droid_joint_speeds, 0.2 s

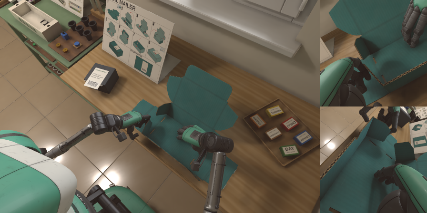R joints 44 24 -29 89 68 -87 -58, 520 -85 16, 4 2 -100, 2 100 2, 96, tips 15 -8 123, 21 106 124, 4 104 125, -13 107 122, -28 104 102. L joints 6 23 -18 133 13 -77 34, 442 110 26, 7 -25 -97, -100 2 -7, 29, tips 17 -17 107, 16 -77 108, 6 -44 75, -10 -40 66, -21 -39 60. Torso joints 204. Base. Camera 257 -258 870, 33 39 -86, 66 -75 -9

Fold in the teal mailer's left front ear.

[0.00, 0.00, 0.00, -0.01, 0.00, 0.00, 0.00, 0.00, 0.000, 0.000, 0.000, 0.000, 0.000, 0.000, 0.000, 0.007, 0.001, 0.000, 0.000, 0.000, 0.000, 0.000, 0.000, 0.19, -0.31, -0.48, -0.17, -0.48, -0.08, 0.19, 0.70, 0.000, 0.000, 0.000, 0.000, 0.000, 0.000, 0.000, 0.000, 0.000, 0.000, 0.000, 0.000, 0.000, 0.000, 0.000, 0.000, 0.000, 0.000, 0.00]
